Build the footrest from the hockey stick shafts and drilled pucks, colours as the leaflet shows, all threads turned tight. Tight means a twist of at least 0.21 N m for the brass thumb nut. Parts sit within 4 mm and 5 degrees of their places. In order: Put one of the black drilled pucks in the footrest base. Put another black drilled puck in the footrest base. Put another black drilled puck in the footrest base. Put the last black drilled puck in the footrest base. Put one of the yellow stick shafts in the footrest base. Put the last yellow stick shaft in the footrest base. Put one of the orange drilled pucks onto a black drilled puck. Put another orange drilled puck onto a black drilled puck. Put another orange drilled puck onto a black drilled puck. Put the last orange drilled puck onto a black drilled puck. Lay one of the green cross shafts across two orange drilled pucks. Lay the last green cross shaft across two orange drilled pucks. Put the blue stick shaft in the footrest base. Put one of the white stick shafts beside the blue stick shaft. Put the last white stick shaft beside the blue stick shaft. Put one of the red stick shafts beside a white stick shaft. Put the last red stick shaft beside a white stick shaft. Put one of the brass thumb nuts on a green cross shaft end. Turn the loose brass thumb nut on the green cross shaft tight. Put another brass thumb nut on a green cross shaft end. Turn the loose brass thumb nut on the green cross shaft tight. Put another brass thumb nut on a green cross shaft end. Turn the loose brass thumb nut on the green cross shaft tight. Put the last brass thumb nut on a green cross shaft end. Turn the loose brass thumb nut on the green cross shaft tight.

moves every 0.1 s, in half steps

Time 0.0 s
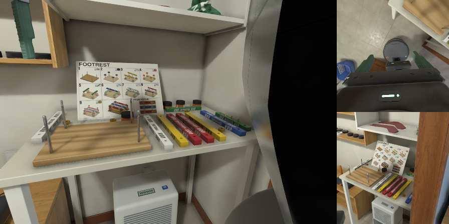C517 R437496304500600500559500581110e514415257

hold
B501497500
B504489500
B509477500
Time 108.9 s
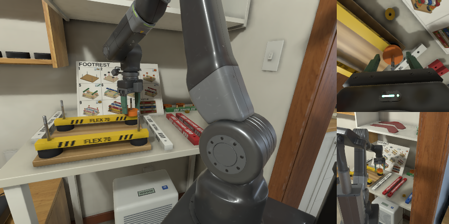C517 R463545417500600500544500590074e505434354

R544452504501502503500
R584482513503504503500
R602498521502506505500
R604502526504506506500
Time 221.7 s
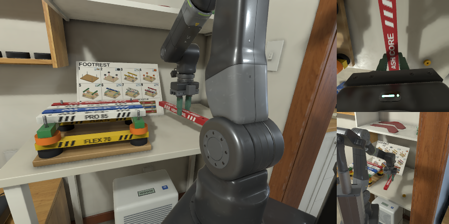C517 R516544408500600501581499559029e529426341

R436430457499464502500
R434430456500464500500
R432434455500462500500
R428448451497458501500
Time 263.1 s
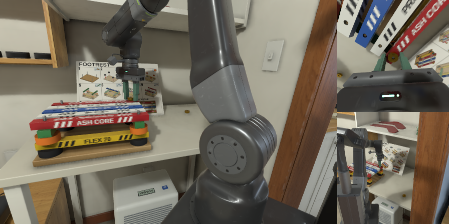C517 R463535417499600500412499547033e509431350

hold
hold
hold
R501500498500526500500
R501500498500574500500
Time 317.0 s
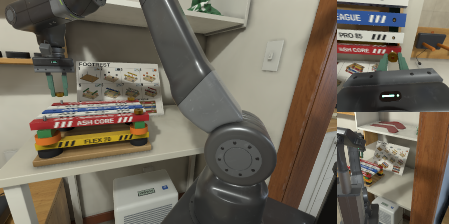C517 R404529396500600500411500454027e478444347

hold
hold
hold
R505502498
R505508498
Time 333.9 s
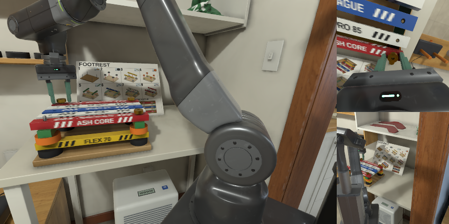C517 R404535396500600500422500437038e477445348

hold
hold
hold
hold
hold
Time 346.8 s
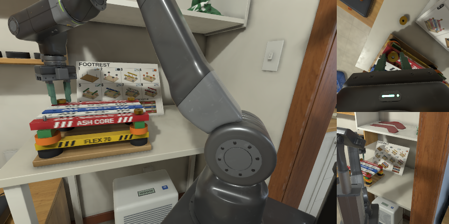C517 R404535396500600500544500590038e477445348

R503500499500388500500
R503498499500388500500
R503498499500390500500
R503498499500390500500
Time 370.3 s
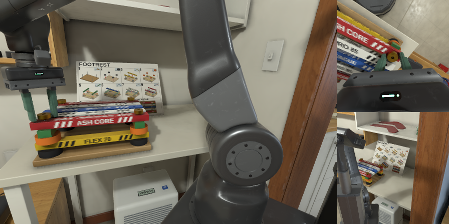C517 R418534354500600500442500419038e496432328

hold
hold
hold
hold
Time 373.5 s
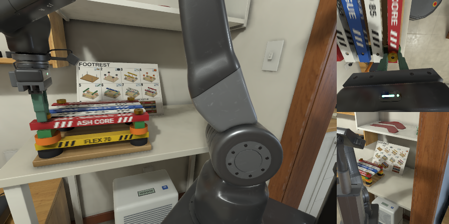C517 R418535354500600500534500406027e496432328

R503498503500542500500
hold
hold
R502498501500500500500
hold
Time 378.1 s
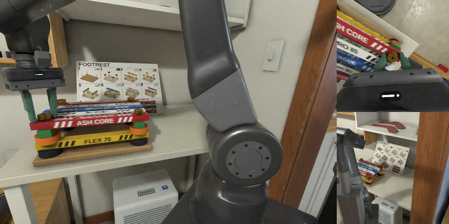C517 R418535354500600500442501418032e496432328

hold
hold
R502498501499504502500
R502498501499538502500
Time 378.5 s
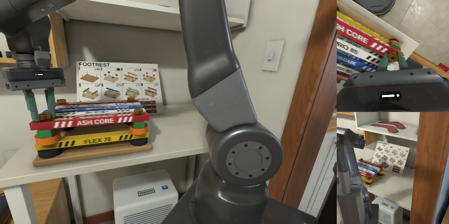C517 R418535354500600500438500421027e496432328

R502498501500582500500
R503498499500606500500
R503498499500610500500
R503498499500610500500
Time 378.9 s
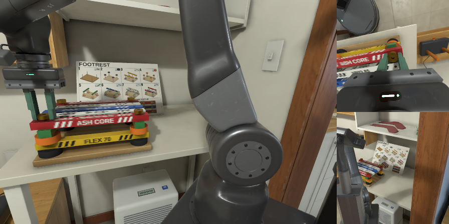C517 R419535354500600500401500488027e496432328

R501498498500612500500
R500498500500612500500
R500498500500610500500
R500498500500610500500
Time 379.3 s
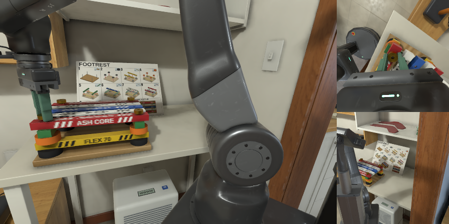C517 R419535354500600500425500567027e496432328

R500498500502610501500
R500498500502610501500
R500498500500612500500
R499498502499612502500
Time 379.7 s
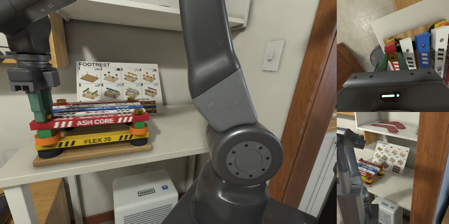C517 R419535354500600500501500600027e496432328

R499498502502610501500
R499498502502610501500
R499498502502612501500
R499498502502612501500
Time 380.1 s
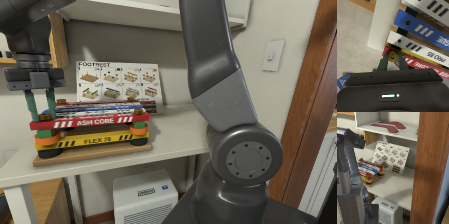C517 R419535353500600500575500566027e496432328

R499498502502610501500
R499498502502610501500
R500498504502610501500
R500498504502610501500
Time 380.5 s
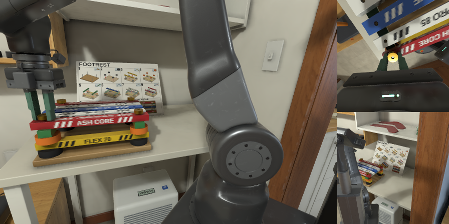C517 R418535353500600499599500488027e496432328

R501498503502612501500
R501498503502612501500
R501498503502610501500
R501498503501610498500
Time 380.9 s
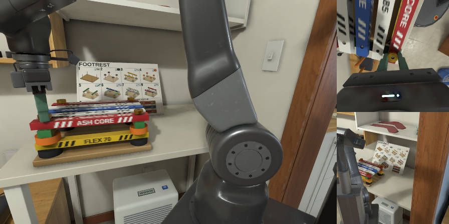C517 R418535353500600500557500418027e496432328

R503498503501608498500
R503498503500572500500
R504498502500528500500
hold
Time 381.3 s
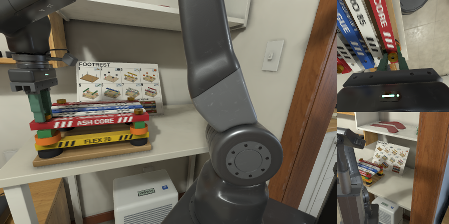C517 R418535354500600500517500401027e496432328

hold
R504498502500500500511
hold
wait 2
R502498501500496500500
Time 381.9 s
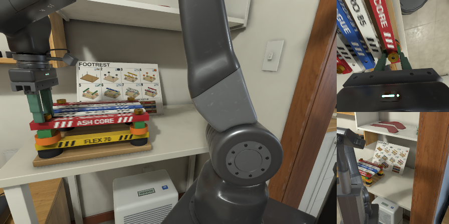C517 R418535354500600500516500401038e496432328

R502498501500462500500
R503500499500418500500
R503500499500394500500
R503498499500390500500
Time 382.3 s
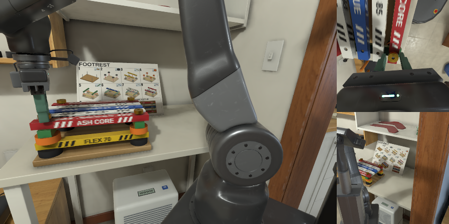C517 R418535354500600500563500422038e496432328

R502498501500390500500
R502498501500388500500
R502498501500388500500
R503498499500390500500
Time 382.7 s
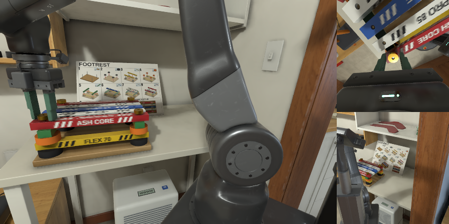C517 R418535354500600500600500496038e496432328

R503500499500390500500
R502500501500390500500
R502498501500390500500
R502498501500390500500
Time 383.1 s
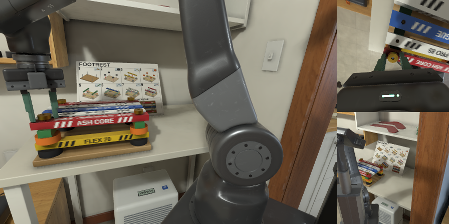C517 R418535354500600500569500572038e496432328

R503498499500388500500
R503500499500388500500
R502498501500390500500
R502498501500390500500
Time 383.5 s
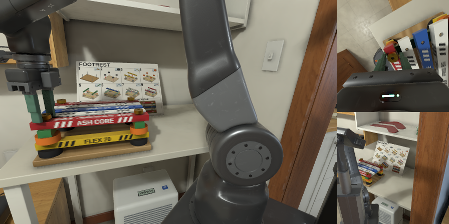C517 R418535354500600500492500600038e496432328

R502500501500390500500
R503500499500390500500
R503498499500390500500
R503498499500388500500
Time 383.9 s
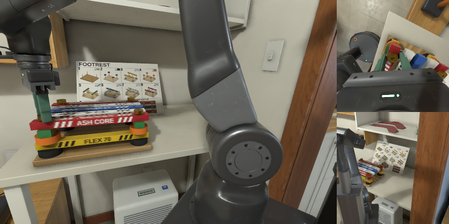C517 R418535354500600500420500560038e496432328

R502498501500388500500
R502498501500390500500
R502498501500390500500
R502498501502390501500
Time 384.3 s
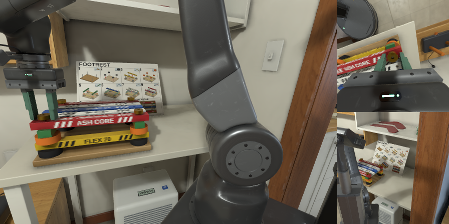C517 R418535354500600500402500480038e496432328

R503500499500390500500
R503500499500392500500
R502498501500426500500
hold
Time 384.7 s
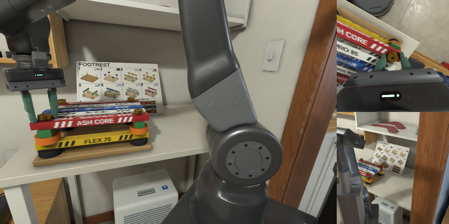C517 R418535354500600500440500420038e496432328

R502498501499496502500
hold
R503498499500500500500
hold
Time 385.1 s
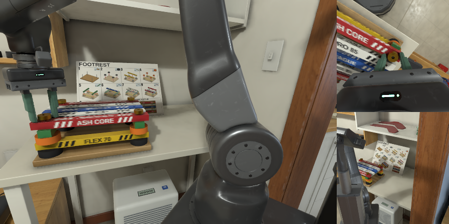C517 R418535354500600500442500418038e496432328

R502500501500500500462
R502500501
hold
hold
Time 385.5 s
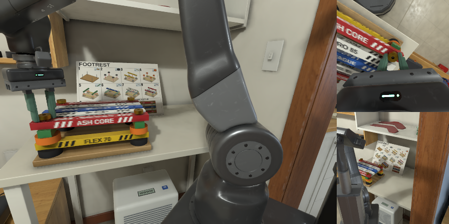C517 R418535354500600500442500418027e496432328

hold
hold
R502498501500504500500
R502498501500538500500
R502498501500582500500
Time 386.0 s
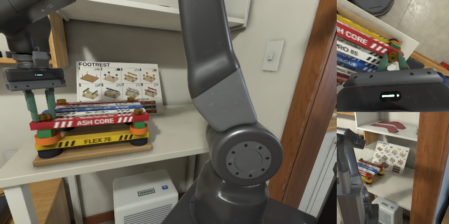C517 R418535354500600500433500426027e496432328

R503498499500606500500
R503498499500610500500
R503498499500610500500
R501498498500610500500
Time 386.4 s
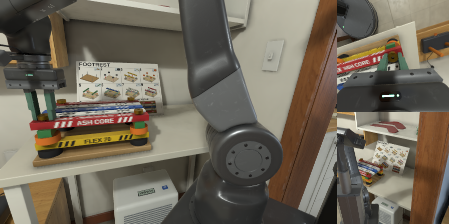C517 R419535354500600500400500499027e496432328

R500498500500610500500
R500498500500612500500
R500498500500612500500
R500498500500610500500
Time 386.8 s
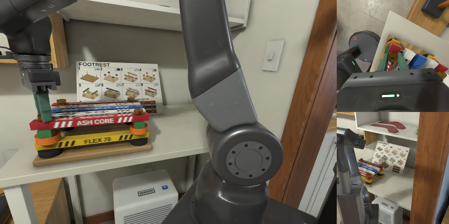C517 R419535354500600500433500574027e496432328

R500498500500610500500
R500498500500610500500
R499498502500612500500
R499498502500612500500
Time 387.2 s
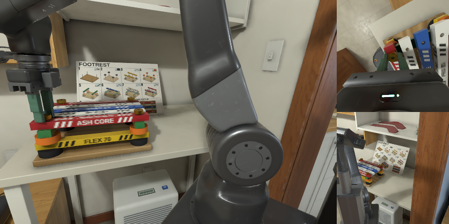C517 R419535354500600500511500599027e496432328

R499498502500610500500
R499498502500610500500
R499498502500610500500
R499498502500610500500
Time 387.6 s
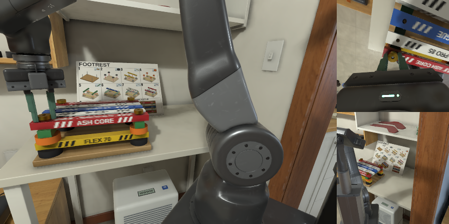C517 R419535353500600500581500558027e496432328

R499498502500612500500
R501498503500612500500
R501498503500610500500
R501498503500610500500
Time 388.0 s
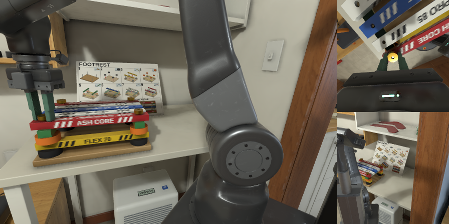C517 R418535353500600500597500477027e496432328

R501498503500612500500
R501498503500612500500
R503498503500610500500
R503498503500608500500
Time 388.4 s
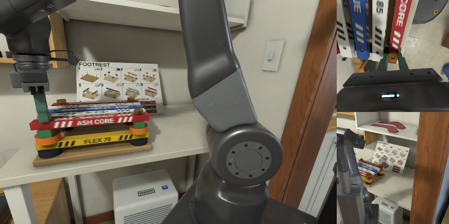C517 R418535354500600500548500412027e496432328

R503498503500574500500
R504498502500528500500
hold
hold
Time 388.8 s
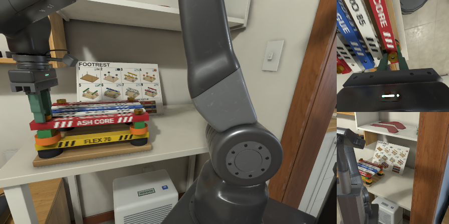C517 R418535354500600500516500401027e496432328

R504498502500500500511
hold
hold
hold
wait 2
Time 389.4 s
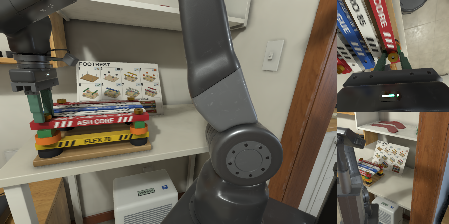C517 R418535354500600500516500401038e496432328

R502498501500482500500
R502498501500438500500
R503500499500402500500
R501500498500390500500
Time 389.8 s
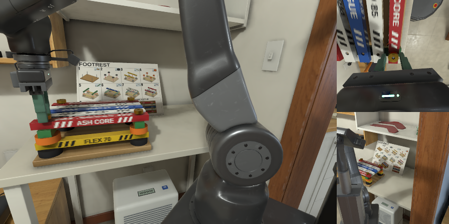C517 R418535354500600500555500417038e496432328

R500498500500388500500
R502498501500388500500
R504498502500388500500
R503498499500388500500
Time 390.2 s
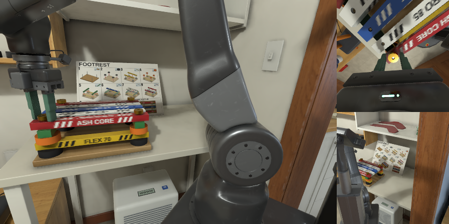C517 R418535354500600500599500487038e496432328

R503498499500388500500
R502500501500388500500
R502500501500388500500
R502498501500388500500
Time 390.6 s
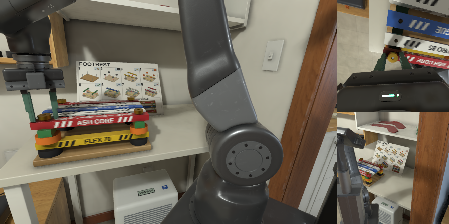C517 R418535354500600500575500566038e496432328

R503498499500388500500
R503498499500388500500
R503498499500388500500
R502498501500388500500
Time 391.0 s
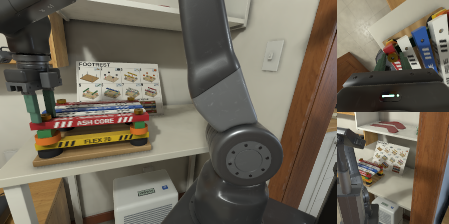C517 R418535354500600500499500600038e496432328

R502500501500388500500
R502500501500388500500
R503498499500388500500
R503498499500388500500
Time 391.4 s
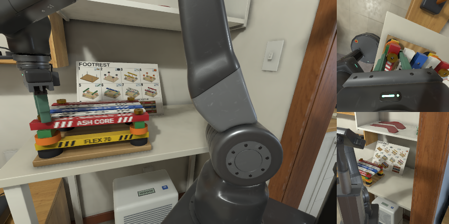C517 R418535354500600500424500565038e496432328

R502498501500388500500
R502498501500388500500
R502500501500406500500
R503500499500448500500
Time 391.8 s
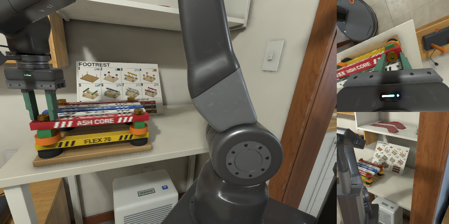C517 R418535354500600500400500490038e496432328

hold
hold
R502498501499502502462
hold
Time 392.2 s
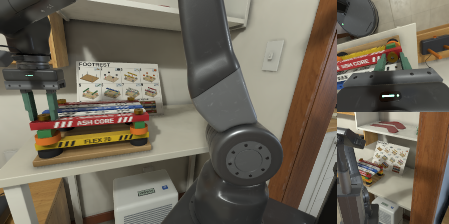C517 R418535354500600500401500483038e496432328

R502498501500500500500
hold
hold
hold
R500498500502504501500
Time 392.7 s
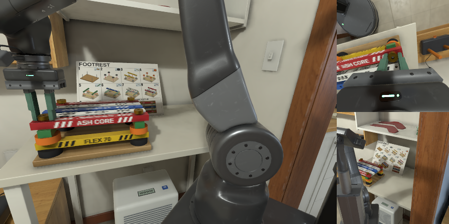C517 R418535354500600500401500483027e496432328

R500498500502540501500
R500498500500584500500
R500498500500608500500
R500498500500616500500
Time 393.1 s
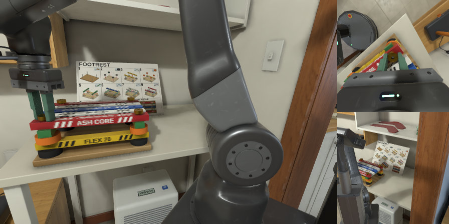C517 R419535354500600500406500535027e496432328

R500498500500618500500
R500498500500616500500
R500498500500616500500
R500498500500616500500
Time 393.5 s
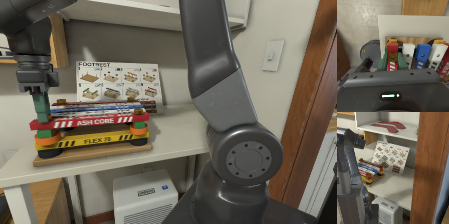C517 R419535354500600500468500595027e496432328

R499498502500616500500
R499498502500616500500
R499498502500616500500
R499498502500616500500
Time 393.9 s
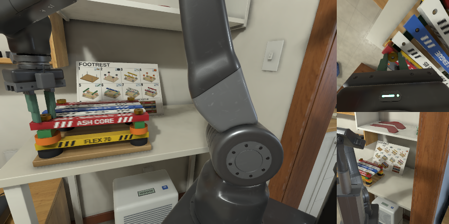C517 R419535354500600500552500586027e496432328

R499498502500616500500
R499498502502616501500
R499498502502616501500
R501498503500618500500
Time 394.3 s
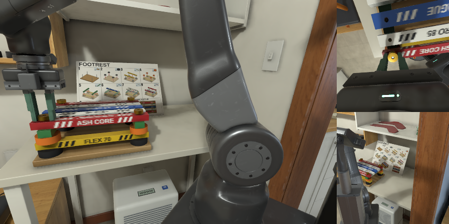C517 R419535353500600500599500515027e496432328

R501498503500618500500
R501498503500614500500
R501498503500578500500
R501498503502532501500
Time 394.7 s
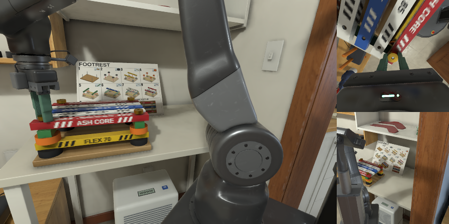C517 R419535354500600500583500444028e496432328

hold
R500498500500504500500
hold
R500498500499502502510
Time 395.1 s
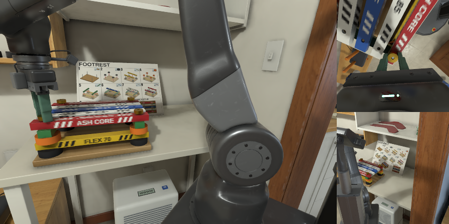C517 R419535354500600500581500441028e496432328

R500498500499500502509
hold
hold
hold
